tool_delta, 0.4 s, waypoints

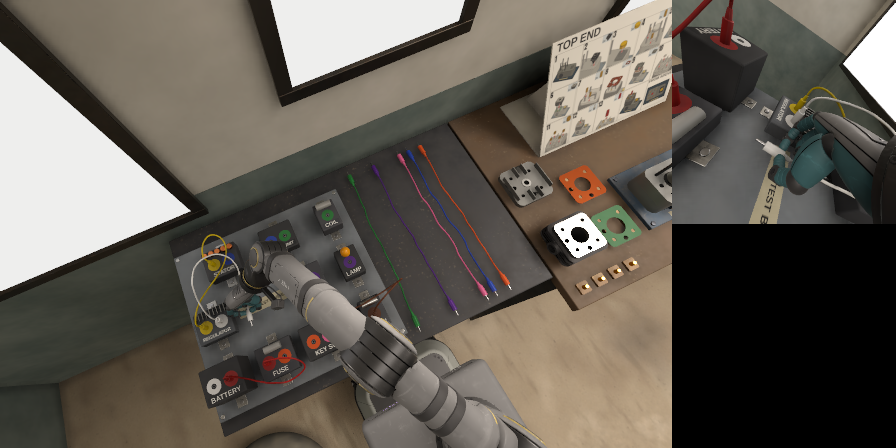R -267 866 112, 6 97 -24, -97 0 -26, 1, tips 15 28 90, 17 47 92, 6 37 56. Base. Camera 901, -6 93 36, 100 6 0

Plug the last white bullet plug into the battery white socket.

R503500488500500500499t501507496i501492495m500501497 B500500500
